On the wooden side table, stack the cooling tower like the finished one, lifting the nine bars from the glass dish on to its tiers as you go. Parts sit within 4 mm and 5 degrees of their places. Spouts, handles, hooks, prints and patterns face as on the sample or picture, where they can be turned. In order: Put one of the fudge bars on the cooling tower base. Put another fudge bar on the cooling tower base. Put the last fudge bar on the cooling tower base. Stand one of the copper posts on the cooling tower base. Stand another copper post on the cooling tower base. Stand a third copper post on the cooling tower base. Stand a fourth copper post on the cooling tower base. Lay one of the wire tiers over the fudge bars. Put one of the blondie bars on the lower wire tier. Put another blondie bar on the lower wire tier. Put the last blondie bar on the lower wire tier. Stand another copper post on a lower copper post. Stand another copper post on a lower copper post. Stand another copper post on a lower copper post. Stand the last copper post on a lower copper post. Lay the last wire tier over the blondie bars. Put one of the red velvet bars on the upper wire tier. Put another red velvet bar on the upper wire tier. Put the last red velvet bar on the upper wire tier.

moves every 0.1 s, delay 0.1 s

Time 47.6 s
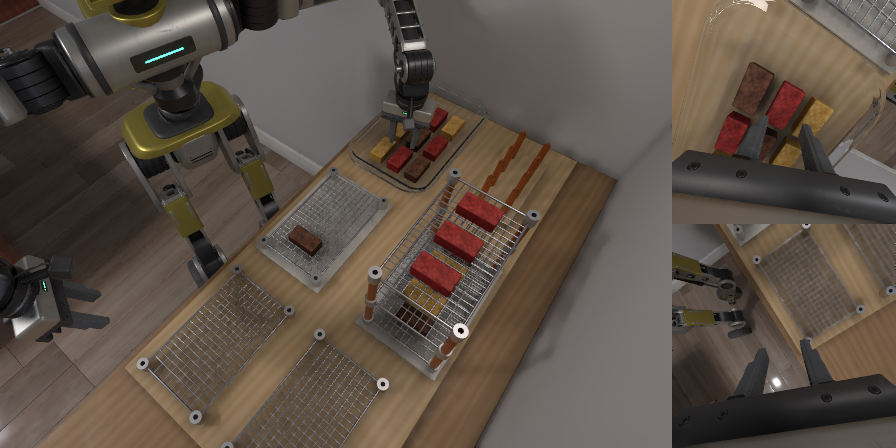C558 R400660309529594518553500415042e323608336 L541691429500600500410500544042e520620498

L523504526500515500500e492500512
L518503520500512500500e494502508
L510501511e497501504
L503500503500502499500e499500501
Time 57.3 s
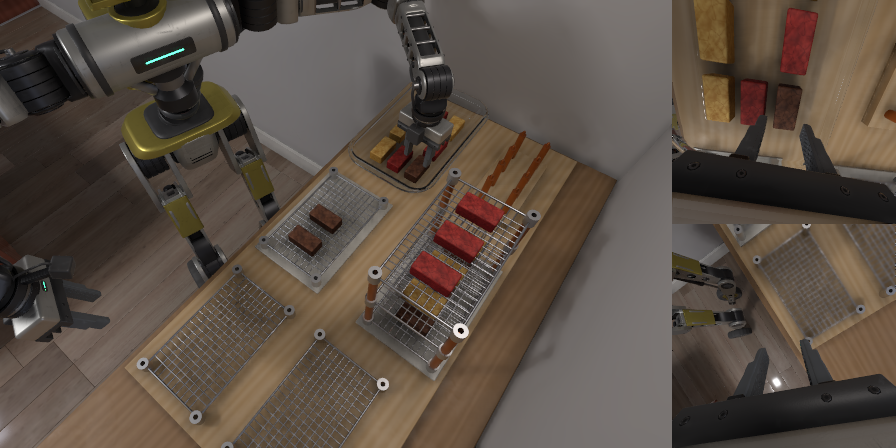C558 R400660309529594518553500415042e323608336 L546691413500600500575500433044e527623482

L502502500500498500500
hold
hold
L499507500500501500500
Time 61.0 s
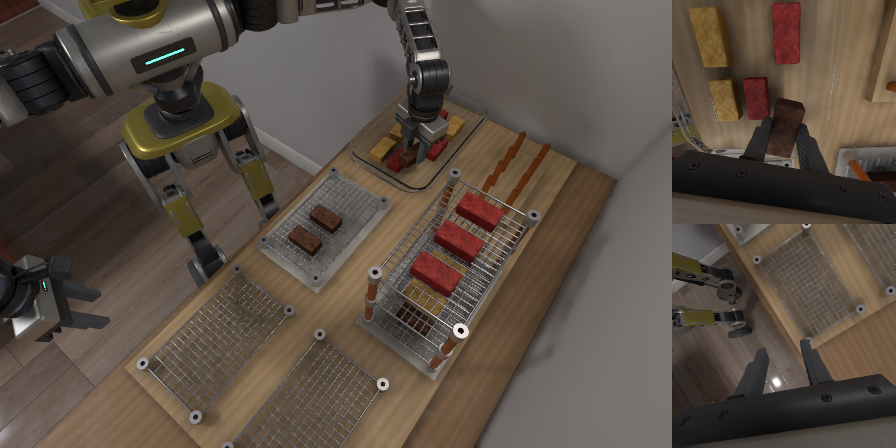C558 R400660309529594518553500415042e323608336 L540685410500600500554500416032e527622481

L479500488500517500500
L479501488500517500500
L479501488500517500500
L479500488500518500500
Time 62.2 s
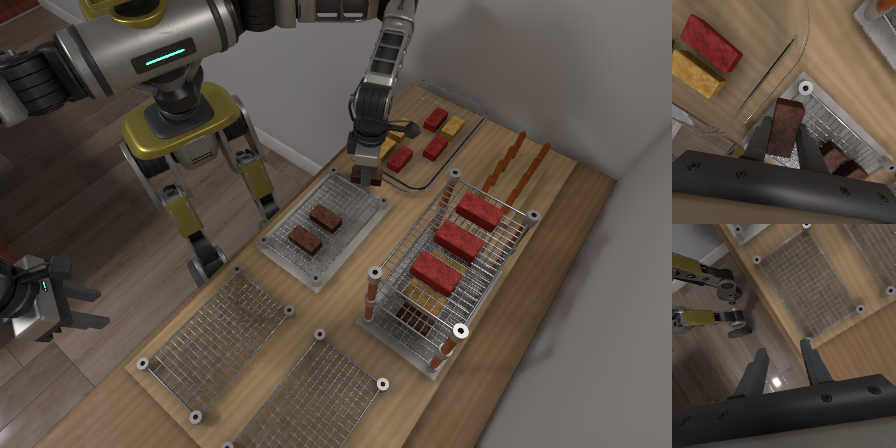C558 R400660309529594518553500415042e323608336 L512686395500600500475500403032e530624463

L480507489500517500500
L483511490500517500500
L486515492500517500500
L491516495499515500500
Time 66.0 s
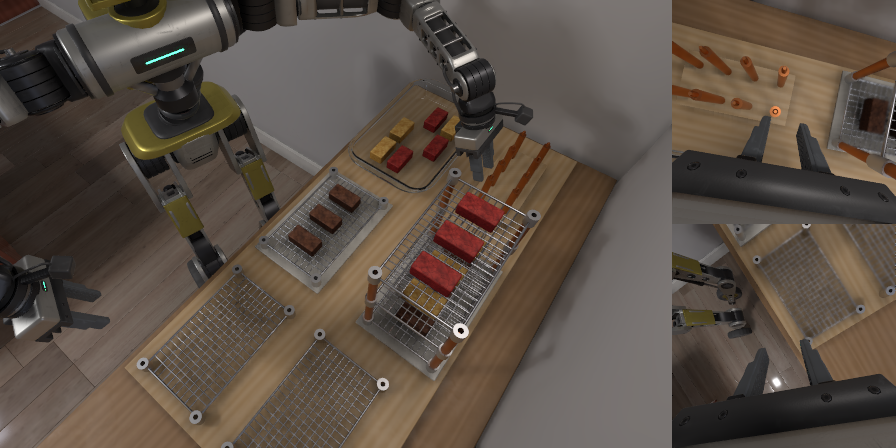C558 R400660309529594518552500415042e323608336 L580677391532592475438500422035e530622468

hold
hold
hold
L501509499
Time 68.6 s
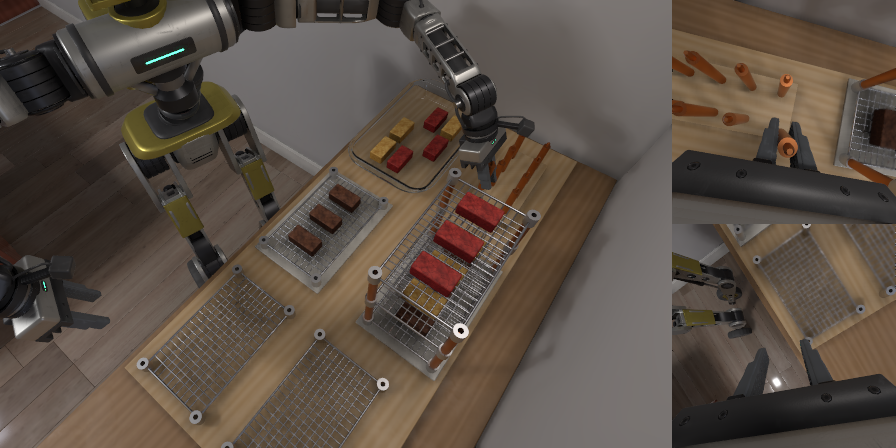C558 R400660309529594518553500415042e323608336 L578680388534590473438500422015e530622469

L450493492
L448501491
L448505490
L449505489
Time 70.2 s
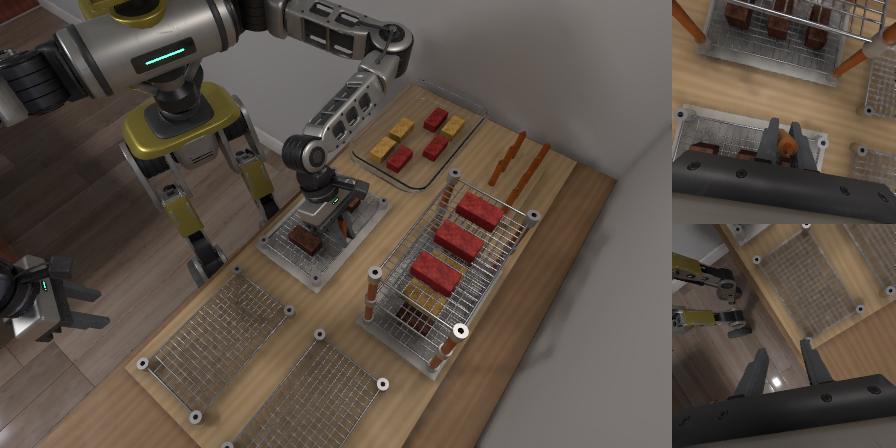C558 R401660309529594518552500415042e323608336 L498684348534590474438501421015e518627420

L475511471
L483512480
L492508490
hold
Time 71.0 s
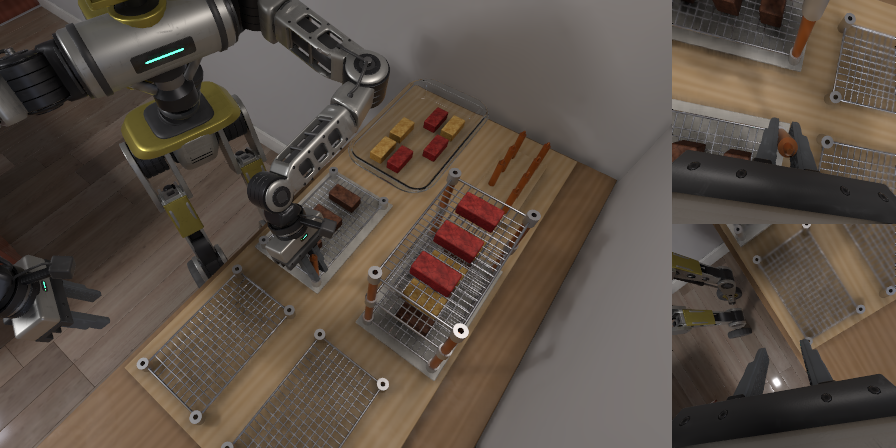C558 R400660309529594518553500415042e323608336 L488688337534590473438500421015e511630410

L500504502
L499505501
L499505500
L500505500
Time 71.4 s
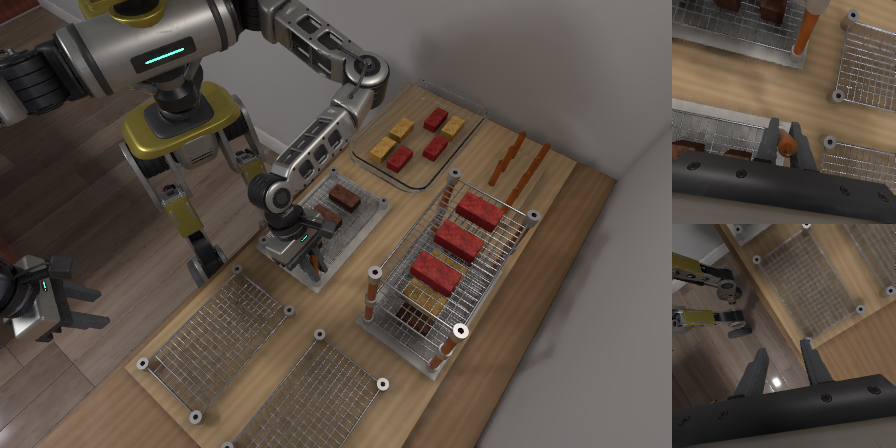C558 R400660309529594518553500415042e323608336 L488691337534590474438500421015e511631410

L500504500
L500504500
L500504500
L500503500
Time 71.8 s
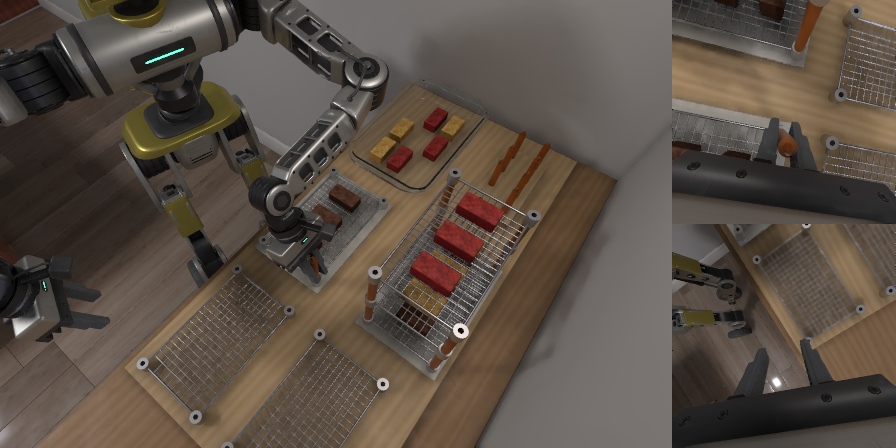C558 R400660309529594518552500415042e323608336 L488693337534590473438500421015e511632410

L500501500500500500521
L500501500
hold
hold
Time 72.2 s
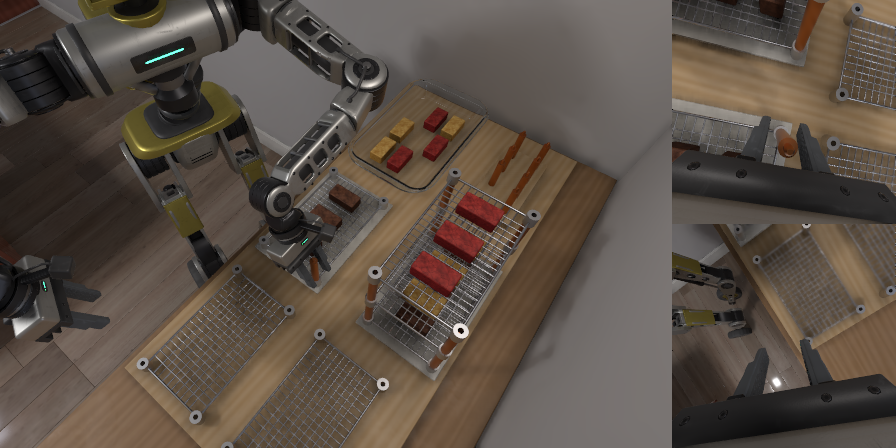C558 R400660309529594518553500415042e323608336 L488693337534590473438500422036e510632410

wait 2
L492493506
L484485513
L481473515
L483463515
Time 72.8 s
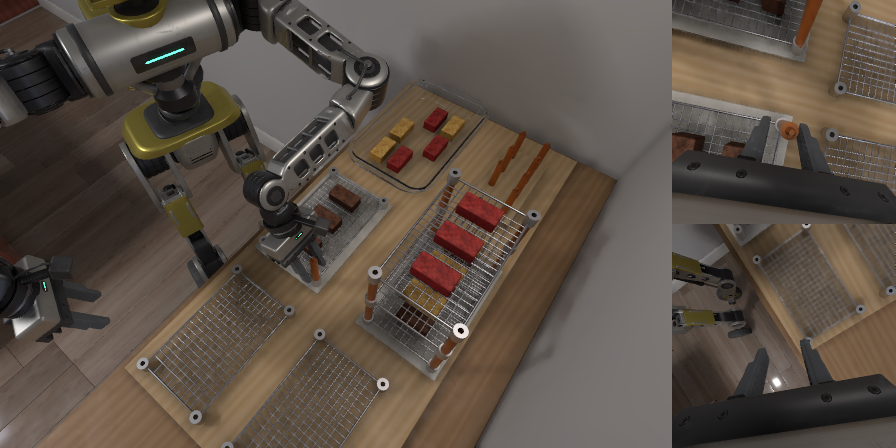C558 R400660309529594518553500415042e323608336 L483688341534590473438500422036e511630411

L495460518
L509462522501501500500
L525475527e522485529
L536490530501501501500e525491539
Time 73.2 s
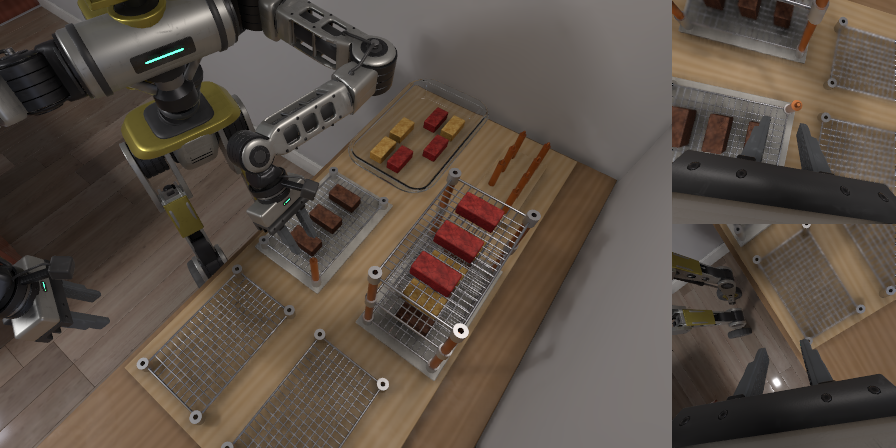C558 R400660309529594518553500415042e323608336 L484671350533590473437500422036e518622418

L541499531e524497545
L541501530500501500500e521500548
L541503530e517500549
L542504530500501500500
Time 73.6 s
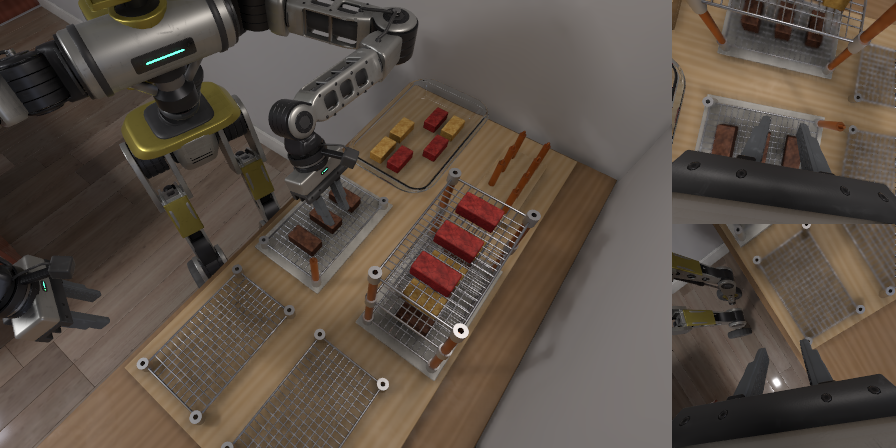C558 R400660309529594518552500415042e323608336 L502671363533591473436500423036e528621439

L543503528
L544502527
L545503526501501500500
L545504525
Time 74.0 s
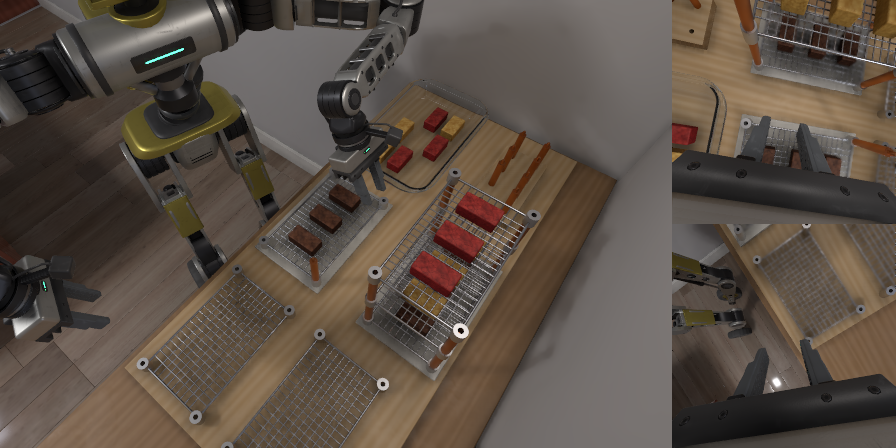C558 R400660309529594518553500415042e323608336 L521672375532591473435500424036e530622460

L546503523
L547502522500501499500
L547503521
L547503519500501500500
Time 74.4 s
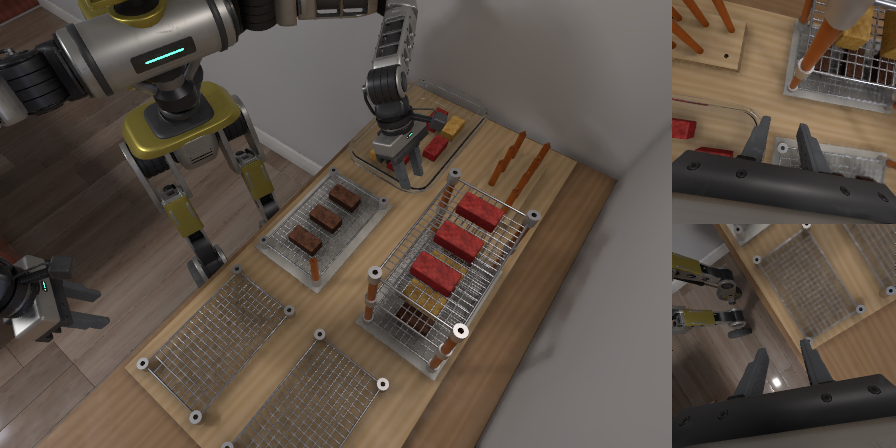C558 R400660309529594518553500415042e323608336 L542673385532591473434500425036e529622474

L548503517
L548503517
L549502517500501500500e499497506
L549502516e500498500
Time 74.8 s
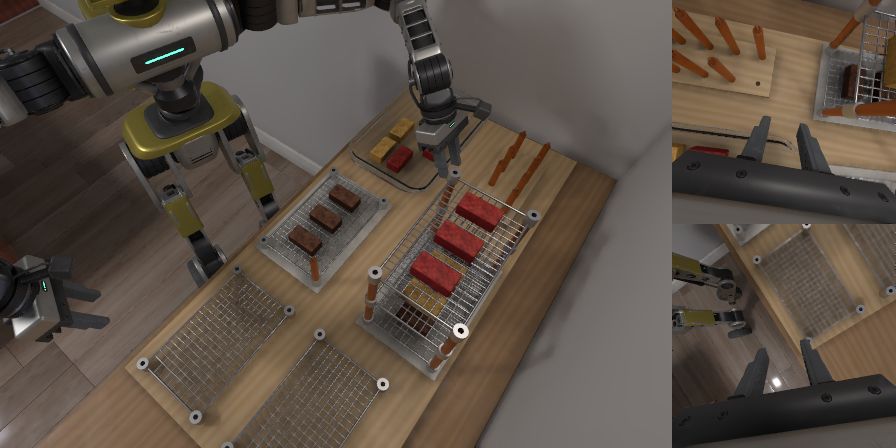C558 R400660309529594518552500415042e323608336 L564675393531591472433500425036e528621478

L549502515500501499500e501500496
L547503515e502502492
L540502513e502501491
L530502509
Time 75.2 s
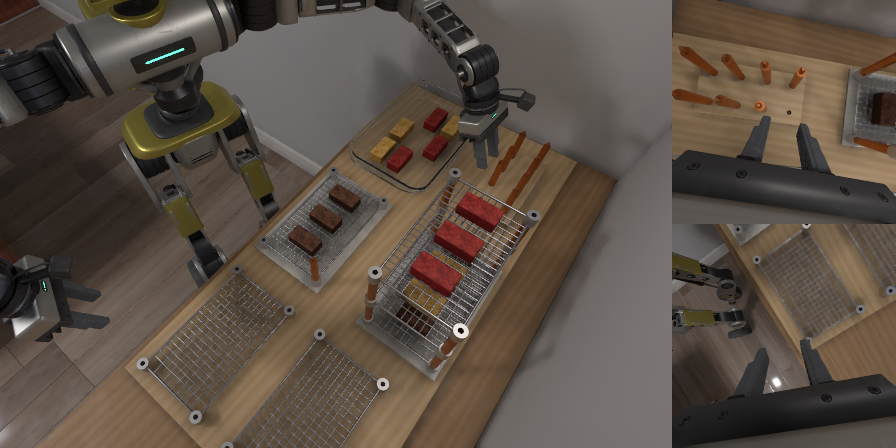C558 R400660309529594518553500415042e323608336 L585676400531591472432500426036e529622475

L516500505
L505500502500501500500
hold
hold
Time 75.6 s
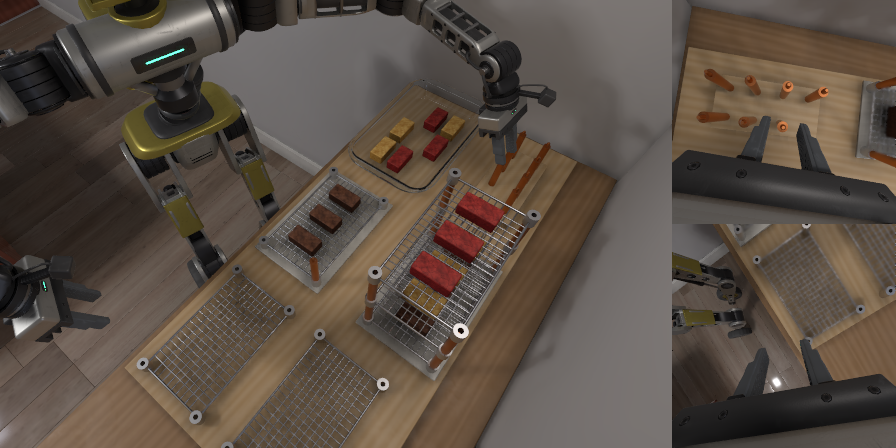C558 R400660309529594518553500415042e323608336 L591676402530591471432500427036e529622473

L501509499
L502519498
L502527497
L502531497500500499500
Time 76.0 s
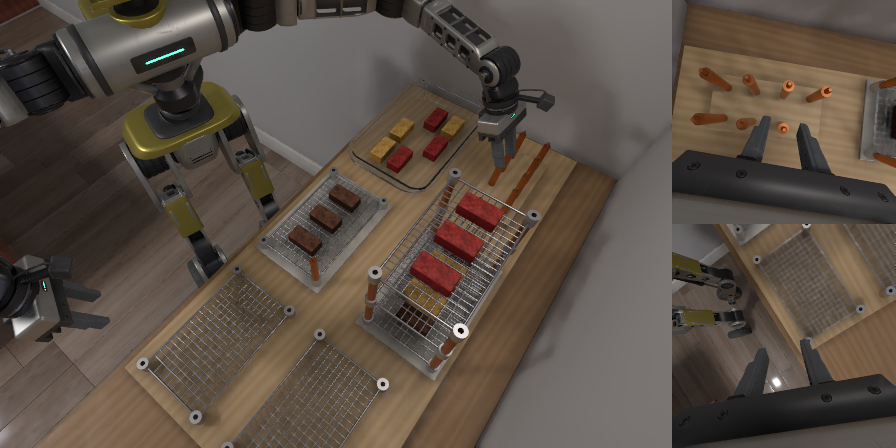C558 R400660309529594518553500415042e323608336 L592682401530591471432500427036e529624471

L502528498
L502522498
L502517499
L501513499
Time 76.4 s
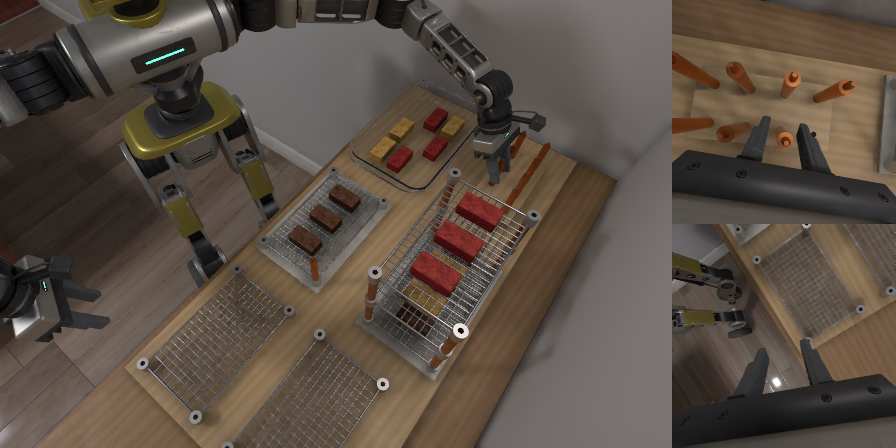C558 R400660309529594518553500415042e323608336 L593693400531591472432501427036e529628469

L500507499
hold
hold
L500500500500499500464
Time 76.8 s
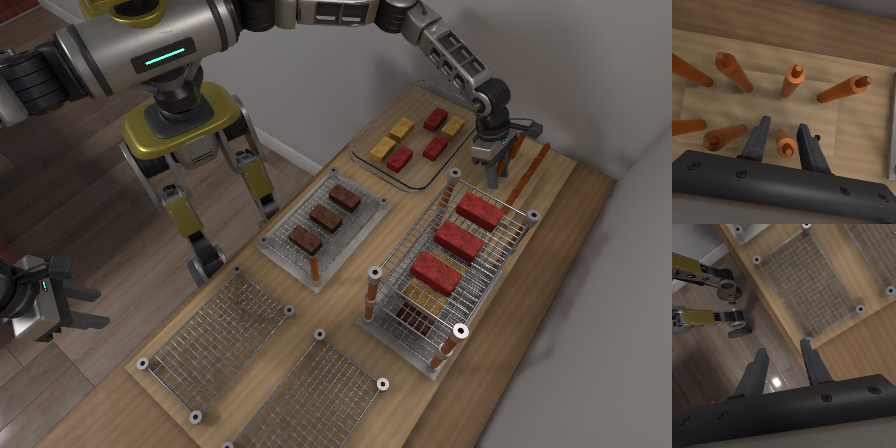C558 R400660309529594518553500415042e323608336 L593696400531591471432501427036e529628468

hold
hold
hold
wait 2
L500487500
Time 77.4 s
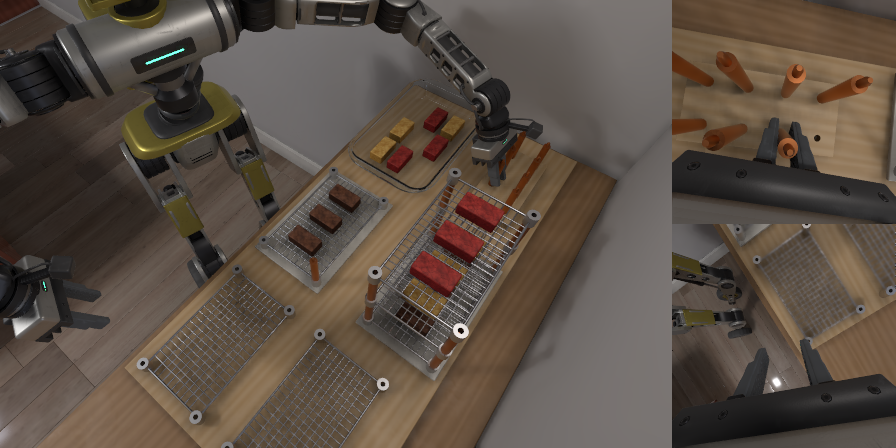C558 R400660309529594518553500415042e323608336 L593696400531591472432501427015e529628468

L498474499
L486467496500501500500
L473467492
L461476488500501500500
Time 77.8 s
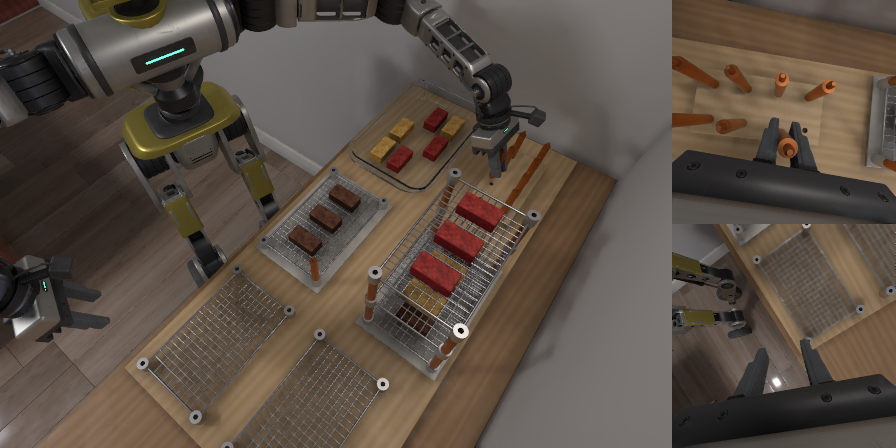C558 R400660309529594518553500415042e323608336 L587683398531590471432501427015e529624473

L453489485
L450497484500501501500
L449500484e500495503
L449501485500501501500e500498499
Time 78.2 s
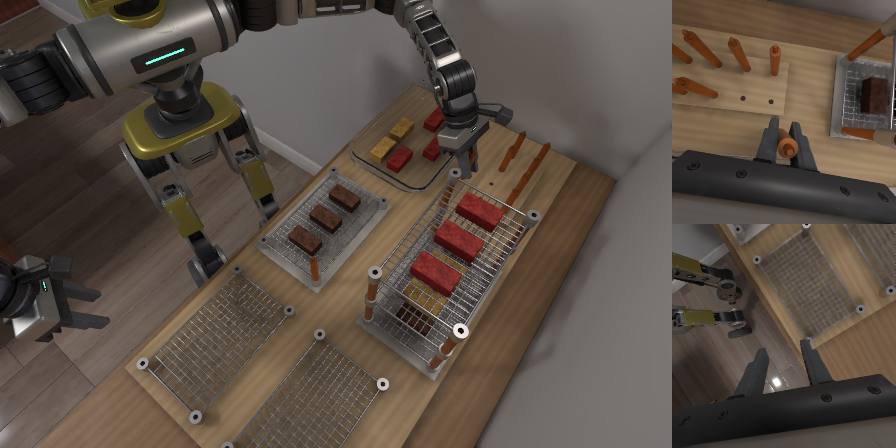C558 R400660309529594518553500415042e323608336 L565680391531591471431501428015e529622476

L449500484e501501496
L448501484500501500500e502502491
L448501484e503501486
L449501484501501501500e504500482
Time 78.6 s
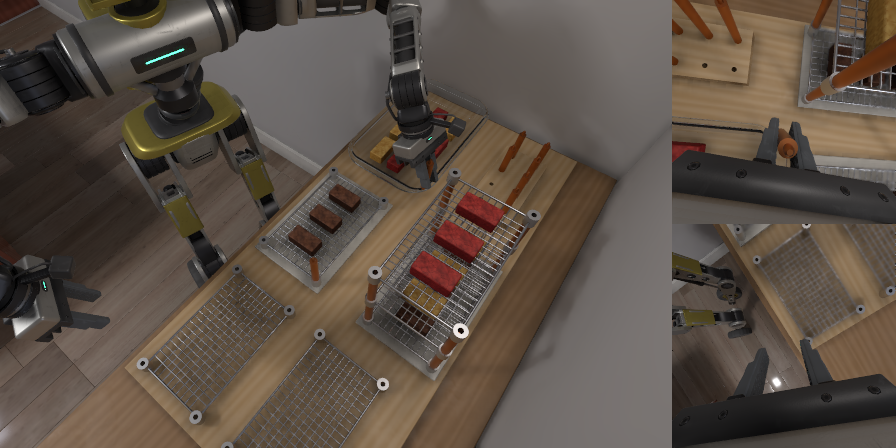C558 R400660309529594518553500415042e323608336 L542680385531590470430501429015e529623473

L450500484500502501500
L449500483
L449500484
L449500484501501500500
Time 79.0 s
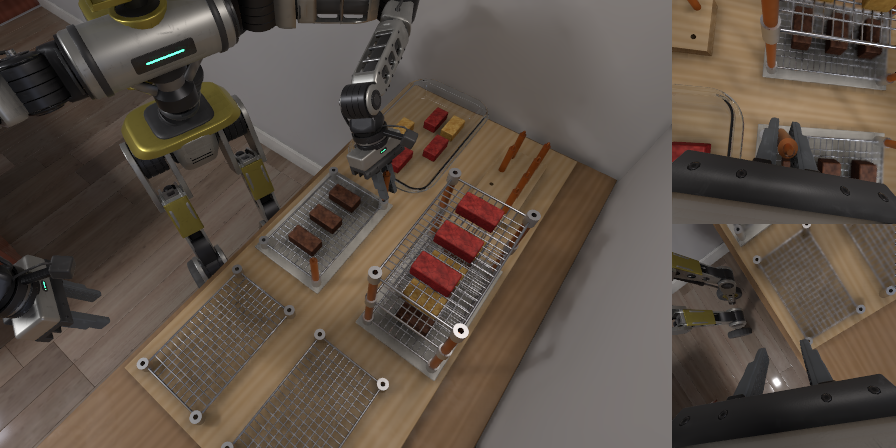C558 R400660309529594518553500415042e323609336 L522680379530590470428500430015e530624465

L449500484
L449500484500501501500
L449500484e492503455
L449500484500501500500e488503452
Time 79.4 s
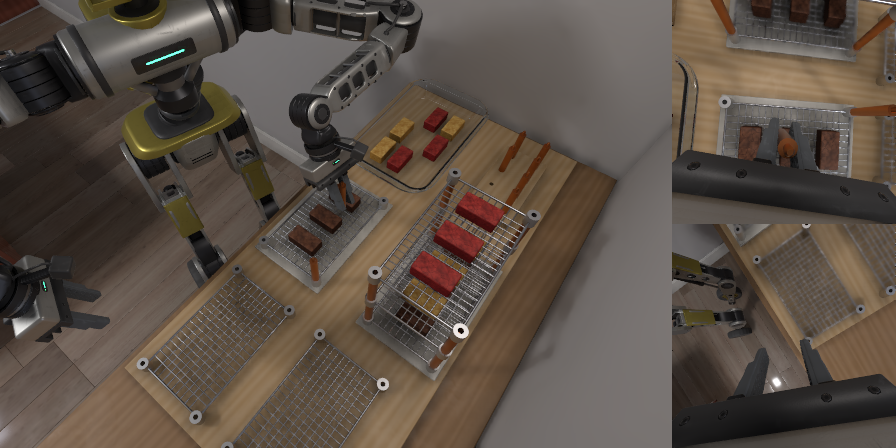C558 R401660309529594518552500415042e323608336 L496680371529591470428500431015e528626442

L449500484500502500500e484502451
L449500484
L450501484
L451506484500501500500
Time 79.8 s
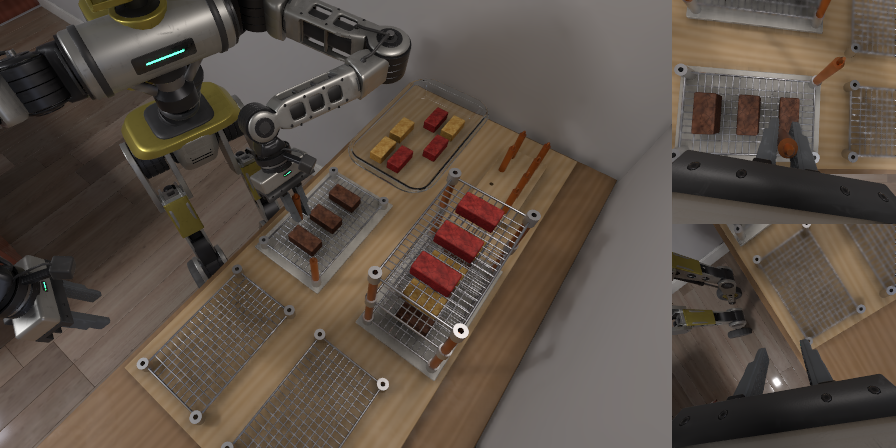C558 R400660309529594518553500415042e323609336 L473680364529591469426500432015e518628420

L454512486
L468518490
L483521495500501501500
L494514498
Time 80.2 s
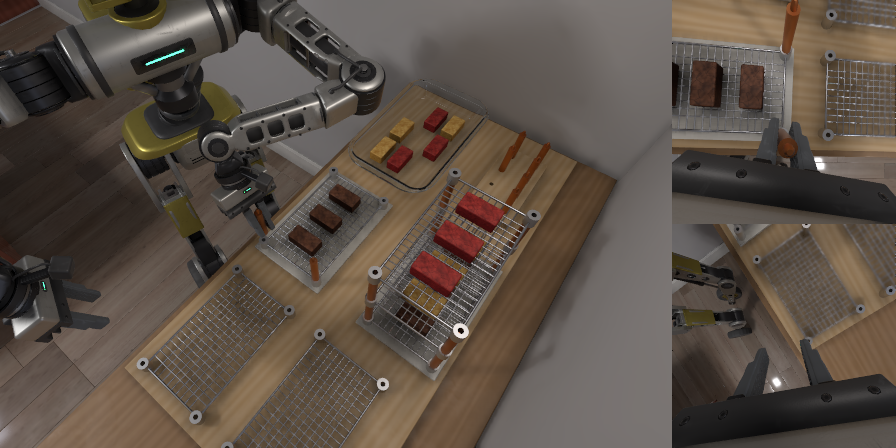C558 R400660309529594518553500415042e323609336 L458687360528591469426501433015e508634408

L499505500
hold
hold
hold
L500501500499500499500
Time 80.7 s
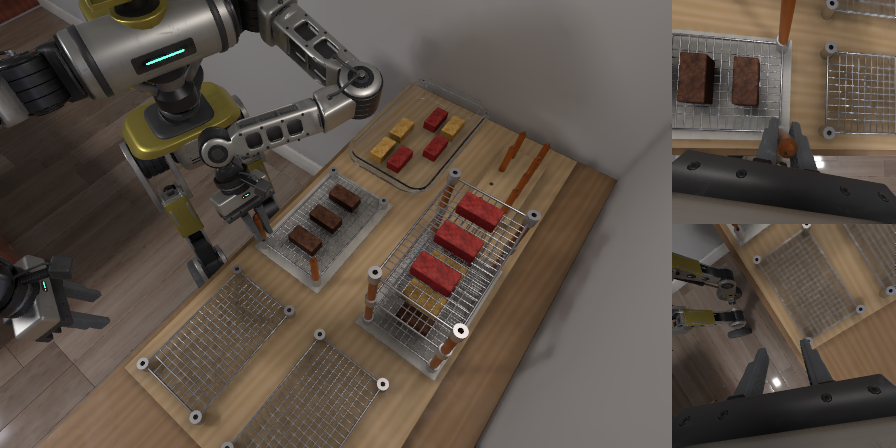C558 R400660309529594518553500415042e323609336 L458689360528591469425500433015e508635408

L500503500
L500505501
L500505501
L500505500
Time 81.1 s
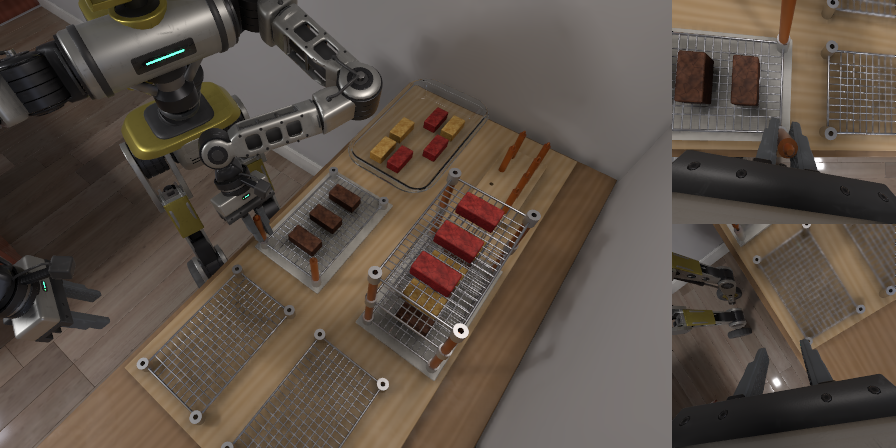C558 R400660309529594518553500415042e323609336 L458691360529590468425500433015e508636408

L500505500
L500505500
L500504500
hold
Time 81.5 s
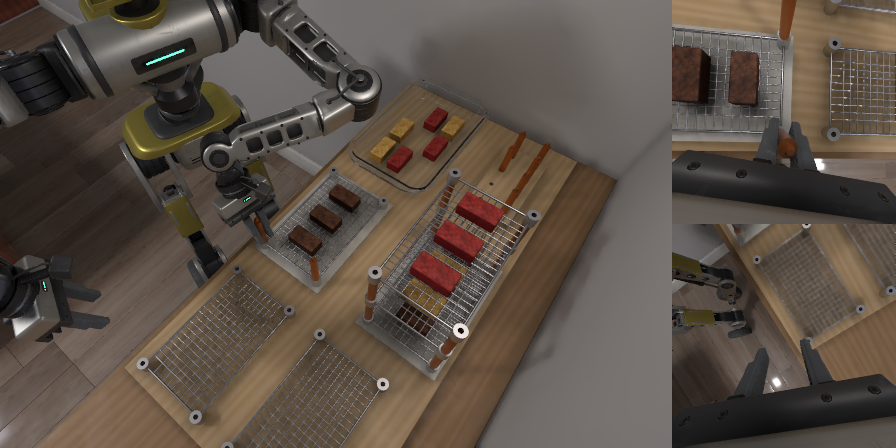C558 R400660309529594518553500415042e323609336 L458693360529590468425500433015e508637408

L500501500500500500521
hold
hold
hold
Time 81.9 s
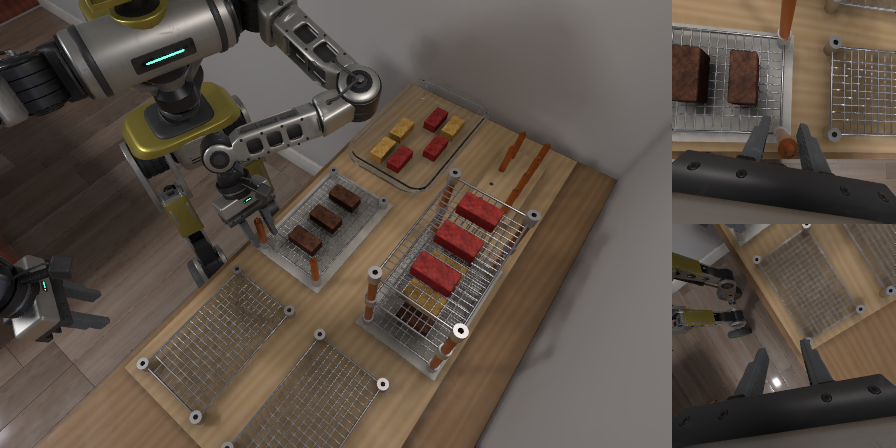C558 R400660309529594518553500415042e323609336 L458693360529590468425500433036e507637408

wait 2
L492493508
L485484516
L484471517e495480490
L487459516e497457488
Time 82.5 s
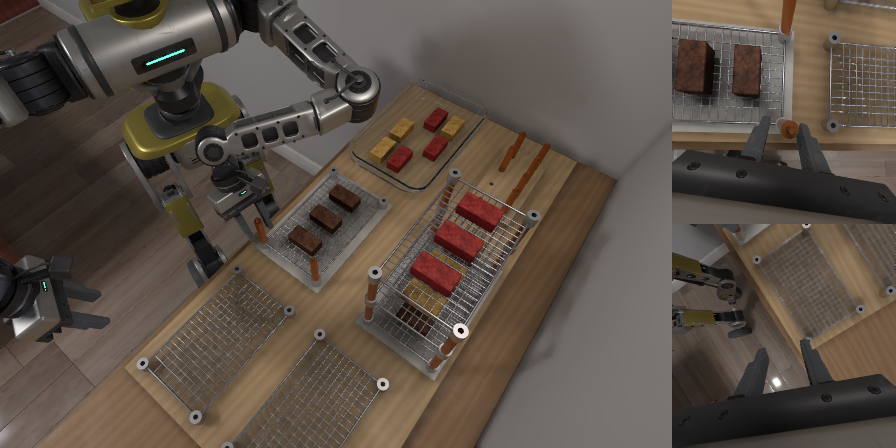C558 R400660309529594518553500415042e323608336 L454688365528590468425500433036e506633406

L495453515500499500500e500443492
L506454514500498499500e506448504
L525467515500498499500e520467522
L542483517500498500500
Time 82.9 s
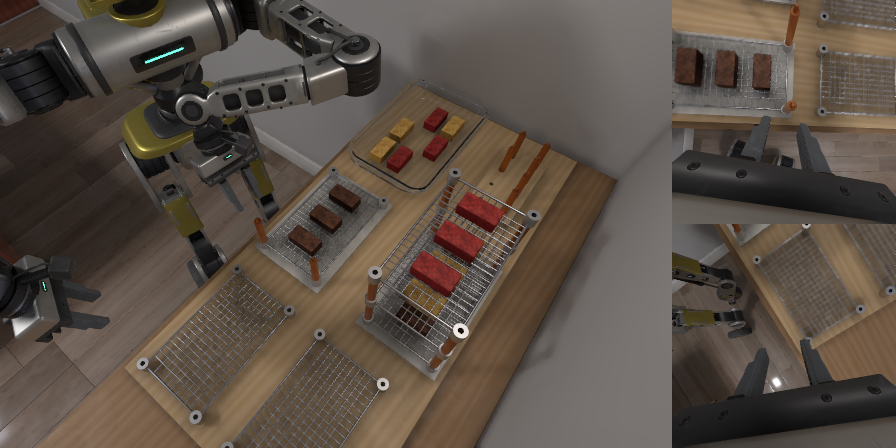C558 R400660309529594518553500415042e323608336 L454668371530590468426500432036e510613408

L551494516500498500500
L552501515499498499500
L552504515499498499500
L552505516
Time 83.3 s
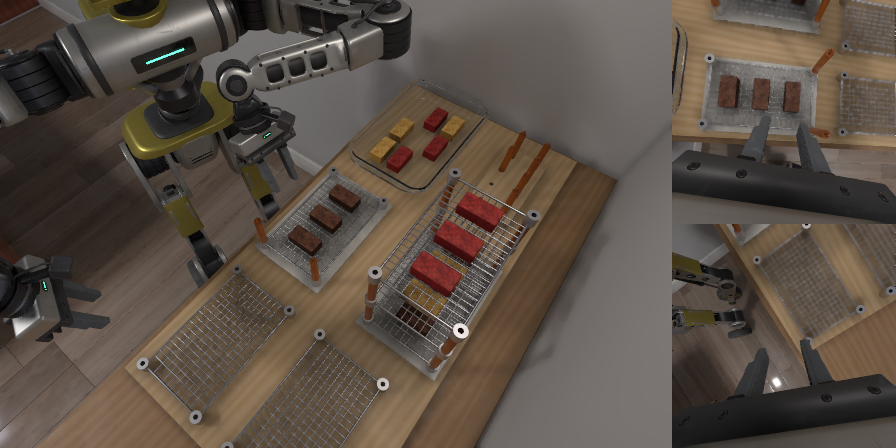C558 R400660309529594518553500415042e323608336 L477666378531589468428500430036e525613432

L552505516500498499500
L552504515500498499500
L552504515500498499500
L553504516499498499500
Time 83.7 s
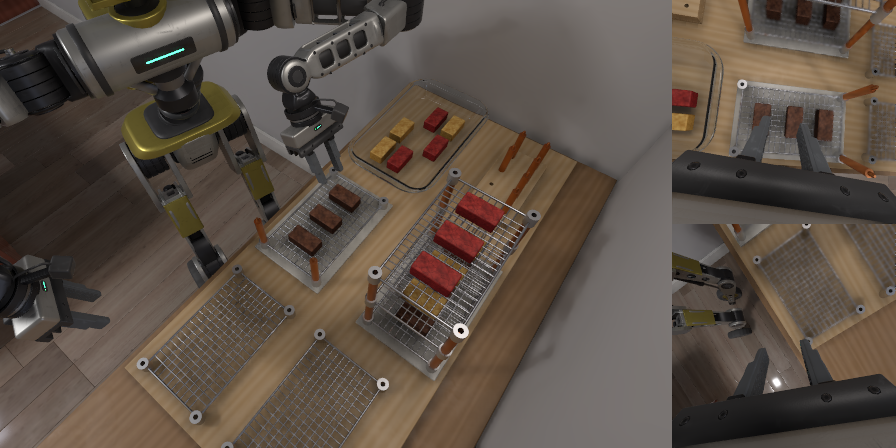C558 R400660309529594518553500415042e323608336 L500668384532589468430500428036e530617459

L553504515499498499500
L552504515
L552503515500498499500
L552504515
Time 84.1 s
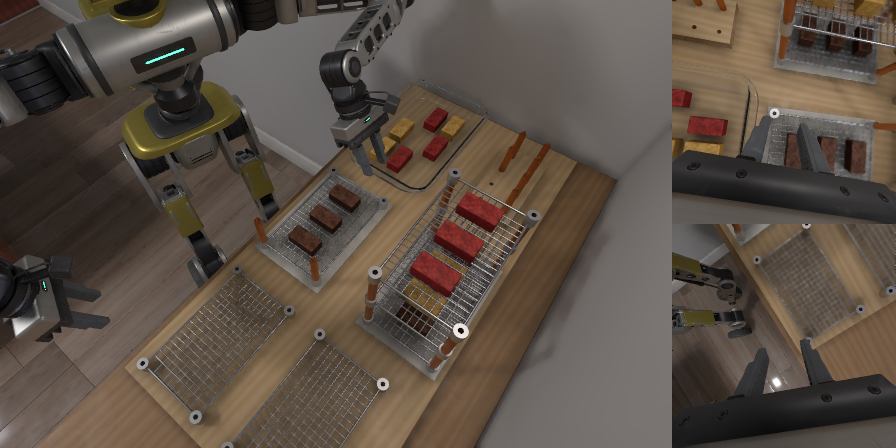C558 R400660309529594518553500415042e323608336 L524670391534589468432500427036e528619478

L552504515499498499500
L552504516
L552504516499498499500
L551504515
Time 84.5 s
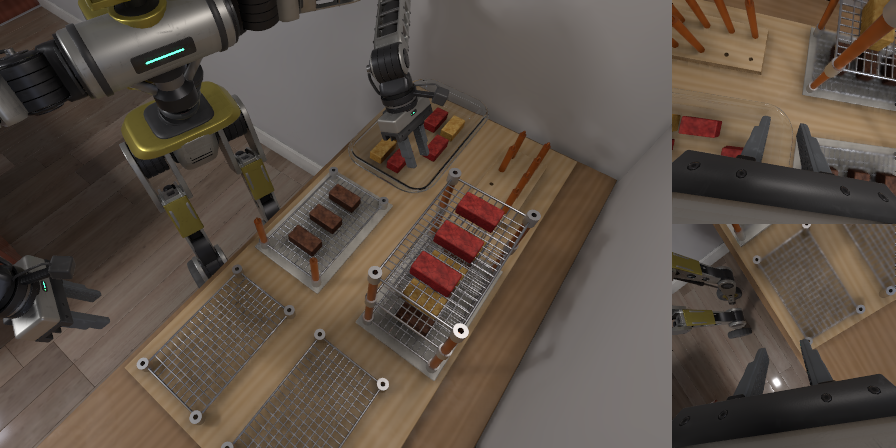C558 R400660309529594518552500415042e323608336 L544672397535588469434500425036e526620486

L552503515500498499500
L552504515500498499500
L551504515
L551504515499499499500
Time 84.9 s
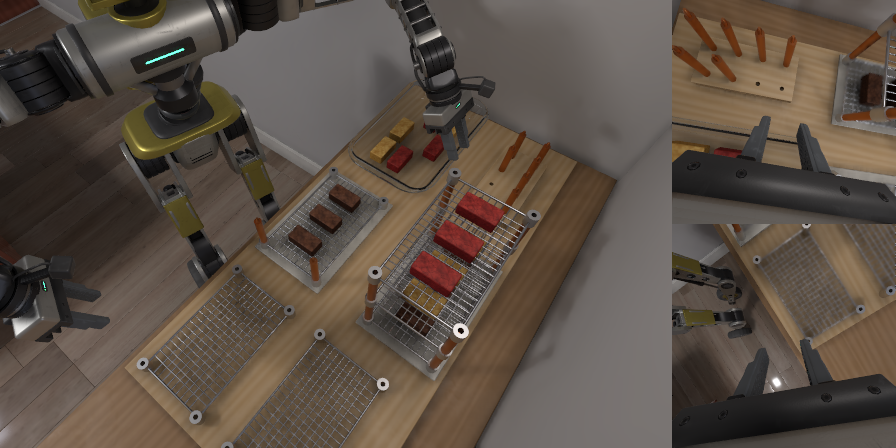C558 R400660309529594518553500415042e323608336 L571674404537588469436500423036e525620488

Re501500500 L552504515499498499500e504498489
L551503515500498499500
L544502512500498498500
L533503510
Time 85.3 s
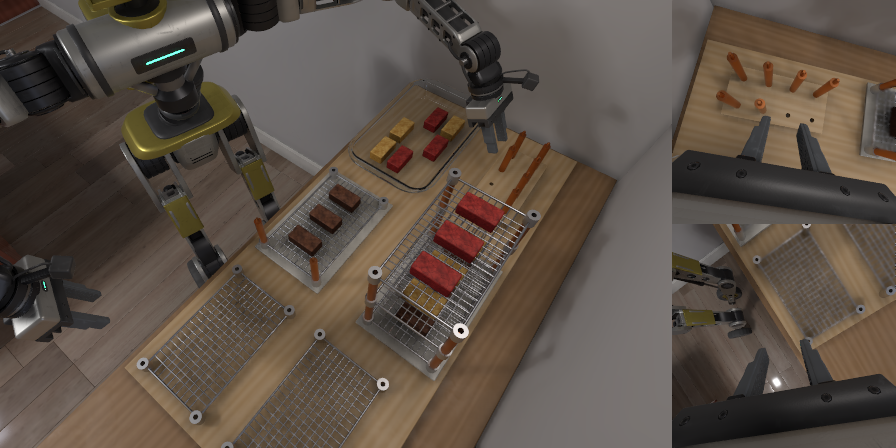C558 R400660309529594518553500415042e323608336 L591675410538587469438500422036e526620484

L518501505
L505500501
hold
hold
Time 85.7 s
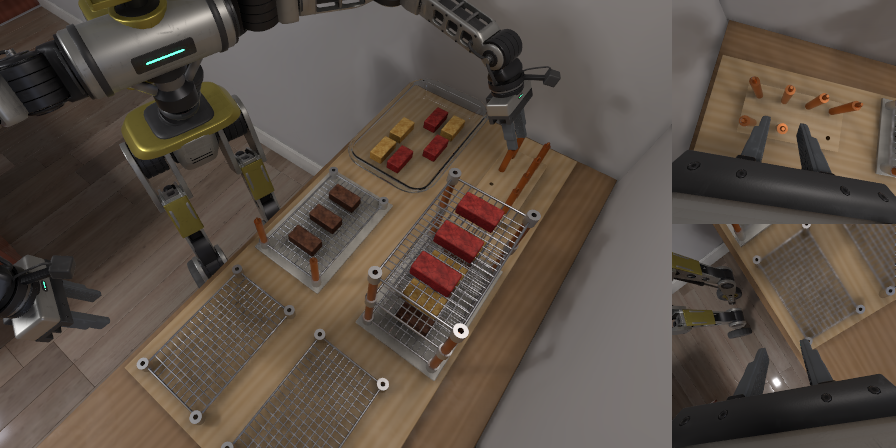C558 R400660309529594518553500415042e323608336 L600676412539587470438500421036e528620480

L501509499
L502519498
L503527497499500500500
L504530497
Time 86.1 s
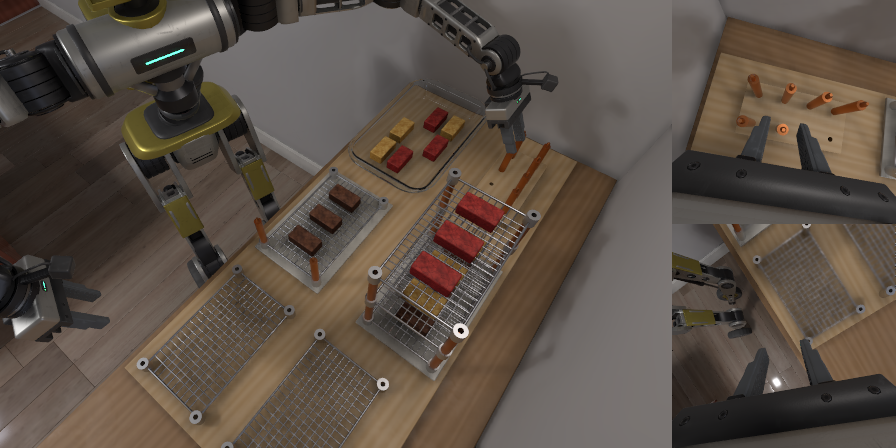C558 R400660309529594518553500415042e323608336 L600682412539587470438500421036e528622478

L503527498
L502522498
L502517499
L502513499
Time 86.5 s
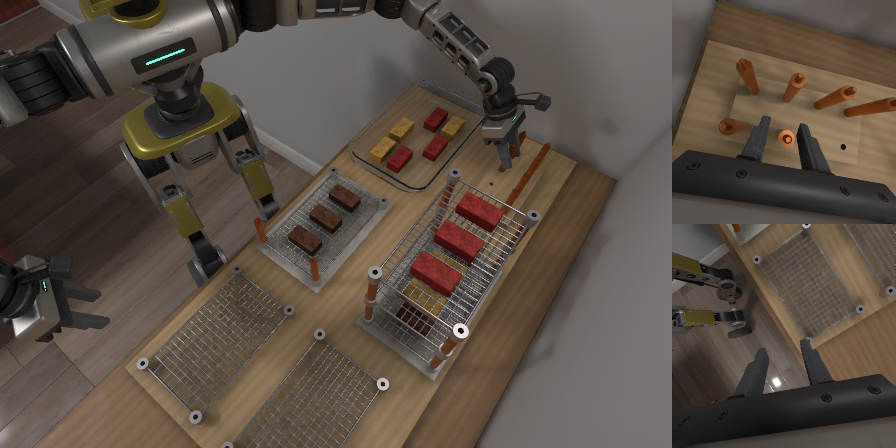C558 R400660309529594518553500415042e323608336 L602692411539586469438500421036e529625475

L501507500
hold
hold
L500500500500500500464
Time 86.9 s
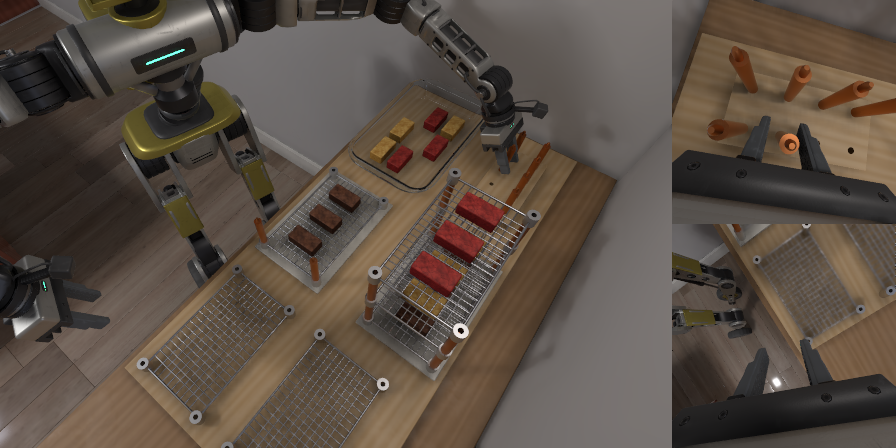C558 R400660309529594518553500415042e323608336 L602696411540586469438500421036e529626473

hold
hold
hold
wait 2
L500488499
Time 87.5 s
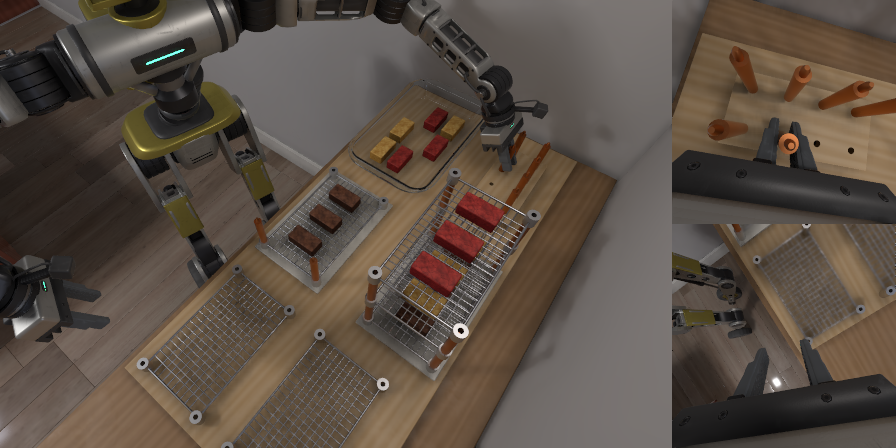C558 R400660309529594518553500415042e323608336 L602696411540586469438500421015e529626473

L496476498500501500500
L481472494500505500500
L465475488500509500500
L456482484500511500500
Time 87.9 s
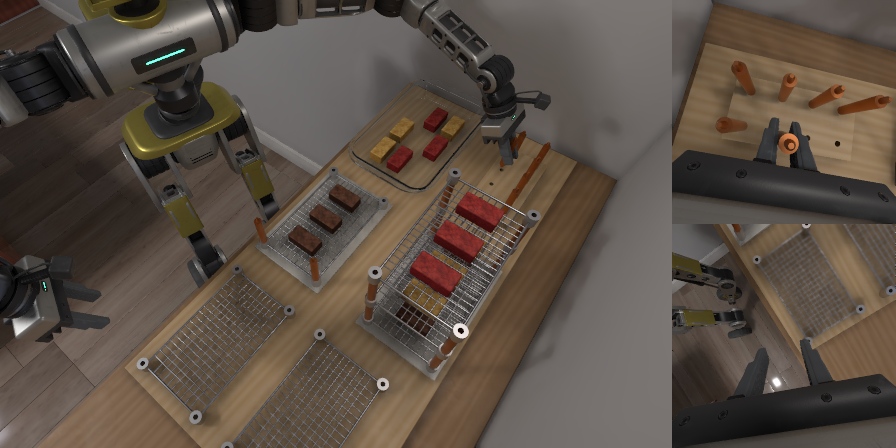C558 R400660309529594518553500415042e323608336 L596686408538586467434500425014e528622480

L451489482500512501500
L449492482500512501500
L449494482500512501500
L449494482500512500500
